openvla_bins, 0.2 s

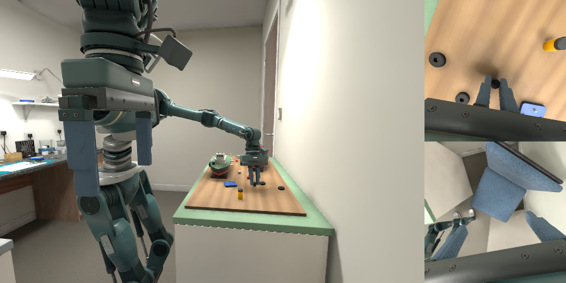R -116 34 250, 0 99 13, -13 13 -98, 110. L 185 177 839, 4 100 -8, -99 3 -11, 16. Base. Camera 330, 0 -99 -13

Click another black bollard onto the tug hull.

128 128 128 128 128 128 255 115 110 145 128 128 128 0 128 128 128
